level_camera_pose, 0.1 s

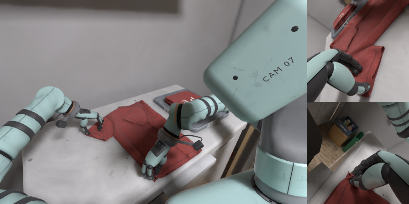R 22 433 287, 0 100 -1, -80 -1 -59, 0, tips 13 34 104, 18 47 105, 3 46 105. L -225 431 474, 3 100 2, -80 4 -60, 30, tips 13 -18 104, 18 -61 105, 4 -61 105. Base. Camera 447, 2 51 86, 100 -5 0
R506608322500600499420499441000t500500500i500500500m500500500 L444608368503600502420504440030t500500500i500500500m500500500 B500500500

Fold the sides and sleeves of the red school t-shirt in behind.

R506609322500600499420499441001t499499500i500499500
